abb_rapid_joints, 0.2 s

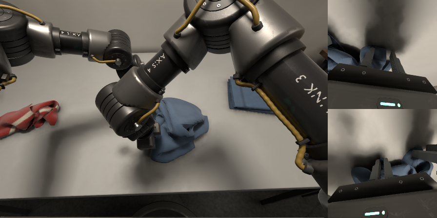R joints 111 -23 -117 110 -67 -3 -56, 401 47 24, 32 -11 -94, 95 11 31, 10. L joints 99 15 -114 95 -51 8 87, 539 47 21, 3 -29 -96, 100 10 0, 44. Torso joints 644. Base. Head 0 52. Camera 125 0 533, 62 0 -79, 0 -100 0
T_ROB_R: MoveAbsJ [110.8,-22.6,-117.2,109.7,-67.4,-3.2,-55.8], vmax, fine, tool0;
T_ROB_R: g_MoveTo 9.9;
T_ROB_L: MoveAbsJ [99.4,15.1,-114.0,95.2,-50.7,8.1,87.3], vmax, fine, tool0;
T_ROB_L: g_MoveTo 44.4;
Set_torso [643.6];
Set_base [0.0,0.0,0.0];
Set_head [0.1,51.9];

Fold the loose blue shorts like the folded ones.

T_ROB_R: g_MoveTo 5.2;
T_ROB_L: MoveAbsJ [99.0,15.0,-114.1,95.0,-50.5,7.9,87.2], vmax, fine, tool0;
